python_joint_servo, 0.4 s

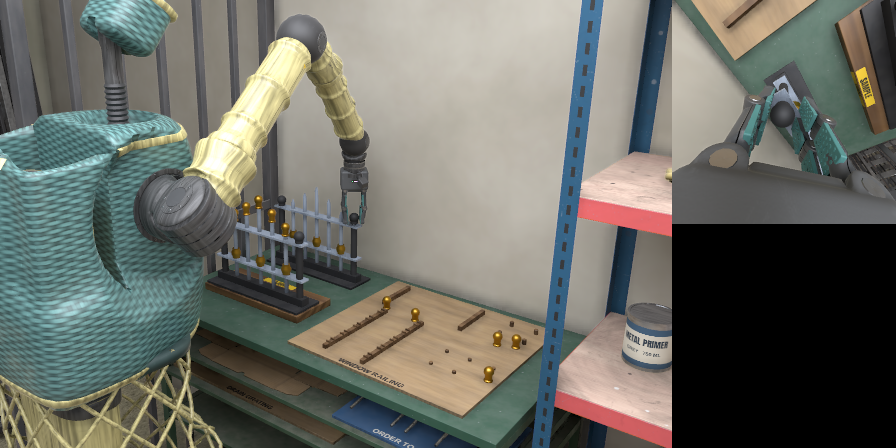R joints 131 -12 15 85 -5 -44 156, 819 34 220, 1 1 -100, -72 69 0, 35. Torso joints 775. Base. Camera -708 -1331 915, 69 65 -33, 69 -73 0
arm.servo_j([2.279, -0.212, 0.257, 1.480, -0.083, -0.773, 2.721])
arm.gripper.move(0.035)
torso.move(0.775)
base.move(0.000, 0.000, 0.000)

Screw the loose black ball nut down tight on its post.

arm.servo_j([2.232, -0.082, 0.413, 1.477, -0.384, -0.812, 2.075])
